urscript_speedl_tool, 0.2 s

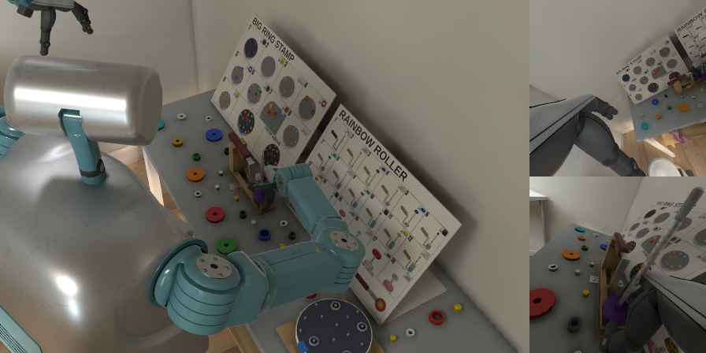R 3 1148 1027, -31 95 1, 2 0 100, 29, tips 16 17 107, 16 77 108, 6 44 63. L -437 764 1156, 0 100 0, -66 0 -75, 96, tips 15 12 123, 21 -106 124, 4 -106 125. Base. Camera 1975, 1 72 69, 100 -1 0

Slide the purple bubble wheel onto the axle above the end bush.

speedl(in_tool([0.003, 0.000, 0.000, 0.00, 0.00, 0.00]), a=5) # right
rq_move(167) # right
set_thumb([0.003, -0.013, 0.010]) # right
set_index([0.000, 0.009, 0.010]) # right
set_middle([0.000, 0.000, 0.005]) # right
speedl(in_tool([0.000, 0.000, 0.000, 0.00, 0.00, 0.00]), a=5) # left
rq_move(0) # left
set_thumb([0.000, 0.000, 0.000]) # left
set_index([0.000, 0.000, 0.000]) # left
set_middle([0.000, 0.000, 0.000]) # left
set_base([0.000, 0.000, 0.00])
